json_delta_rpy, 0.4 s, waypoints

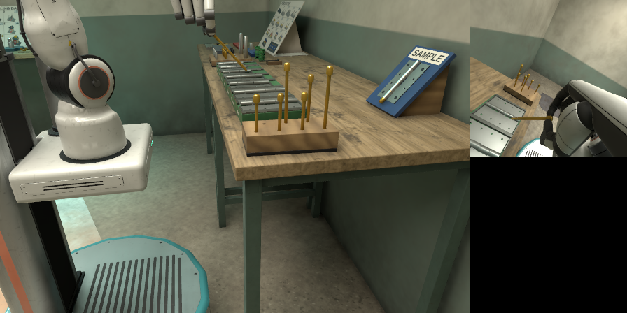R 369 57 1025, 12 -16 -98, -5 -99 16, 0, tips 24 52 154, 26 79 156, 9 64 89, -14 60 80, -31 59 72. Base. Camera 293 -826 1118, 13 89 -43, 99 -16 -2

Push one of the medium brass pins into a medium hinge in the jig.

{"arm": {"position": {"x": -52.7, "y": 140.6, "z": -20.3}, "rotation": {"roll": -5.7, "pitch": -18.5, "yaw": 5.4}, "thumb": {"thumb_x": 2.3, "thumb_y": 12.3, "thumb_z": -5.2}, "index": {"index_x": 1.9, "index_y": -11.0, "index_z": -5.5}, "middle": {"middle_x": 0.0, "middle_y": 0.0, "middle_z": -0.1}, "ring": {"ring_x": -0.3, "ring_y": 0.4, "ring_z": -0.4}, "little": {"little_x": 0.5, "little_y": -0.1, "little_z": 0.0}}, "base": {"forward": -0.1, "left": 0.1, "turn_left": 0.0}}
